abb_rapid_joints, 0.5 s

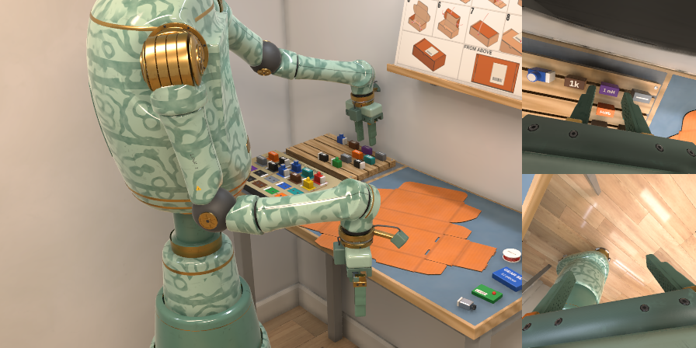R joints 6 -2 14 100 130 130 119, 361 -308 58, 0 0 -100, 0 -100 0, 110. L joints 32 40 -24 52 69 -86 55, 469 504 46, 8 5 -100, 61 -79 1, 41. Torso joints 478. Base. Camera 248 -1554 927, -5 90 -43, 100 2 -7
T_ROB_R: MoveAbsJ [6.0,-1.7,13.6,100.2,130.3,130.2,118.7], vmax, fine, tool0;
T_ROB_R: g_MoveTo 110.0;
T_ROB_L: MoveAbsJ [32.4,39.7,-24.2,52.3,69.2,-85.8,55.2], vmax, fine, tool0;
T_ROB_L: g_MoveTo 40.8;
Set_torso [477.7];
Set_base [0.0,0.0,0.0];

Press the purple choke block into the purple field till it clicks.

T_ROB_L: MoveAbsJ [33.3,37.6,-25.1,46.9,66.5,-80.6,50.9], vmax, fine, tool0;
